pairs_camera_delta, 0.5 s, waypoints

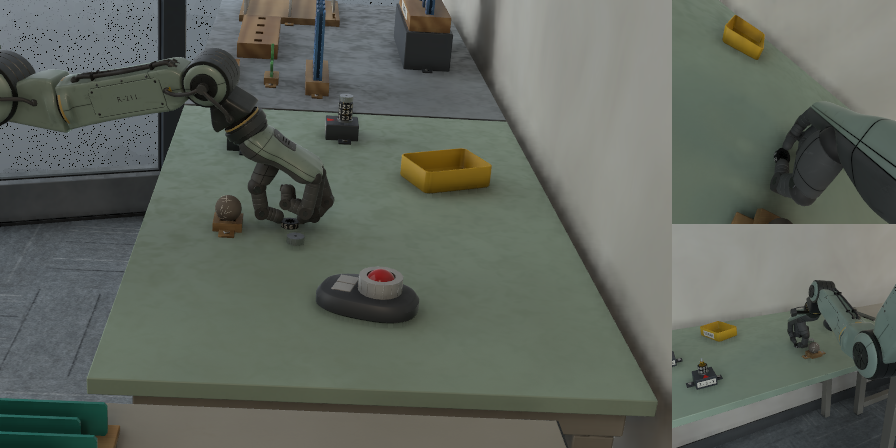R -69 1 1714, -6 92 38, 100 6 1, 9, tips 22 35 129, 24 74 131, 8 53 81, -13 49 72. Camera 1416, 6 -92 -38

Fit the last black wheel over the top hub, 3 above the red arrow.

position x=+0 y=-34 z=-6 grip=-9 thumb thumb_x=+0 thumb_y=+6 thumb_z=-2 index index_x=+1 index_y=-5 index_z=-2 middle middle_x=+0 middle_y=+1 middle_z=-5 ring ring_x=+0 ring_y=+2 ring_z=-5
